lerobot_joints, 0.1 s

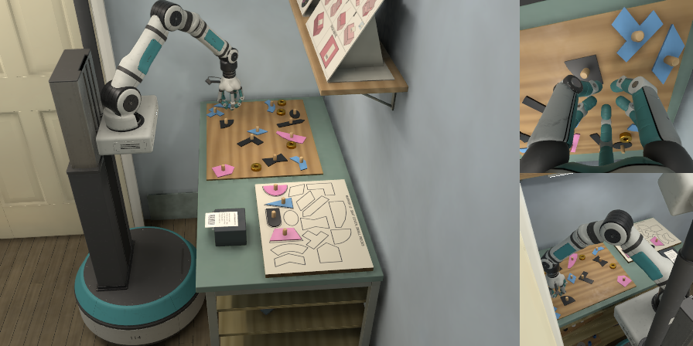R joints -43 40 96 -1 44 17, 475 390 87, 0 -1 -100, 89 45 0, 32, tips 0 -24 146, 23 -7 147, 14 20 147, -14 19 147, -23 -8 147. Torso joints 673. Base. Camera 446 -1825 1353, 6 80 -60, 100 -8 -1
{"j1.pos": -43.4, "j2.pos": 40.3, "j3.pos": 95.6, "j4.pos": -0.6, "j5.pos": 44.0, "j6.pos": 17.0, "grip.pos": 20, "thumb_x.pos": 0.0, "thumb_y.pos": -24.0, "thumb_z.pos": 146.3, "index_x.pos": 23.2, "index_y.pos": -7.4, "index_z.pos": 146.9, "middle_x.pos": 14.5, "middle_y.pos": 19.5, "middle_z.pos": 146.5, "ring_x.pos": -14.3, "ring_y.pos": 19.3, "ring_z.pos": 146.6, "little_x.pos": -23.4, "little_y.pos": -7.5, "little_z.pos": 146.6, "t1.pos": 672.8, "forward.pos": 0.0, "left.pos": 0.0, "turn_left.pos": 0.0}

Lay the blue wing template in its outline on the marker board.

{"j1.pos": -47.6, "j2.pos": 44.4, "j3.pos": 88.1, "j4.pos": -0.2, "j5.pos": 47.1, "j6.pos": 20.9, "grip.pos": 21, "thumb_x.pos": 0.0, "thumb_y.pos": -24.1, "thumb_z.pos": 146.2, "index_x.pos": 23.5, "index_y.pos": -7.4, "index_z.pos": 147.0, "middle_x.pos": 14.5, "middle_y.pos": 19.7, "middle_z.pos": 146.5, "ring_x.pos": -14.3, "ring_y.pos": 19.5, "ring_z.pos": 146.6, "little_x.pos": -23.6, "little_y.pos": -8.1, "little_z.pos": 146.8, "t1.pos": 672.8, "forward.pos": -0.2, "left.pos": 0.2, "turn_left.pos": 0.0}
